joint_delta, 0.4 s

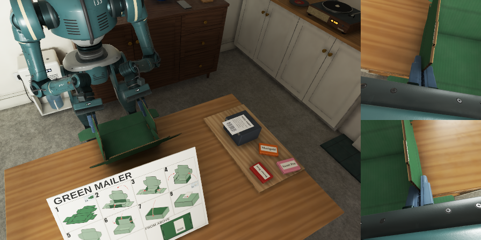R joints 7 10 -34 120 -17 -85 32, 460 -114 897, 72 -7 -69, 0 -100 9, 2. L joints 9 12 -37 120 -16 -86 35, 462 112 897, 72 7 -69, 1 -100 -9, 2. Torso joints 436. Base. Camera 1191 -118 1688, -59 33 -74, 45 89 4

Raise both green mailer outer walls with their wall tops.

R542469425430398443470498 L545461424429399433467498 B500500500
